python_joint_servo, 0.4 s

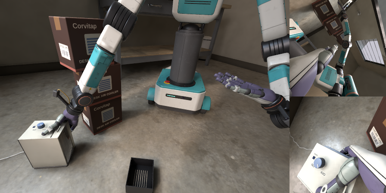R joints 78 8 147 39 58 -4 -50, 587 -508 123, 79 -25 -56, -61 -48 -63, 93, tips 33 -21 116, 21 108 116, 6 113 118, -13 116 113, -28 103 97. L joints 25 31 -20 69 151 -111 77, 419 187 457, 4 -35 94, 33 89 32, 27, tips 56 -104 74, 27 -141 92, 5 -150 97, -17 -142 92, -40 -121 80. Torso joints 9. Camera 919 -44 575, -85 -19 -49, -24 97 5
right.servo_j([1.365, 0.148, 2.567, 0.681, 1.012, -0.067, -0.877])
right.gripper.move(0.093)
right.move_thumb(0.033, -0.021, 0.116)
right.move_index(0.021, 0.108, 0.116)
right.move_middle(0.006, 0.113, 0.118)
right.move_ring(-0.013, 0.116, 0.113)
right.move_little(-0.028, 0.103, 0.097)
left.servo_j([0.440, 0.540, -0.350, 1.206, 2.629, -1.929, 1.341])
left.gripper.move(0.027)
left.move_thumb(0.056, -0.104, 0.074)
left.move_index(0.027, -0.141, 0.092)
left.move_middle(0.005, -0.150, 0.097)
left.move_ring(-0.017, -0.142, 0.092)
left.move_little(-0.040, -0.121, 0.080)
torso.move(0.009)

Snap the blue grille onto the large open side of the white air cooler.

right.servo_j([1.343, 0.075, 2.341, 0.721, 1.178, 0.009, -0.801])
right.move_thumb(0.031, -0.022, 0.114)
right.move_index(0.021, 0.110, 0.115)
right.move_middle(0.006, 0.115, 0.117)
right.move_ring(-0.013, 0.118, 0.112)
right.move_little(-0.028, 0.105, 0.096)
left.move_thumb(0.055, -0.104, 0.074)
left.move_middle(0.005, -0.149, 0.098)
left.move_little(-0.040, -0.120, 0.080)
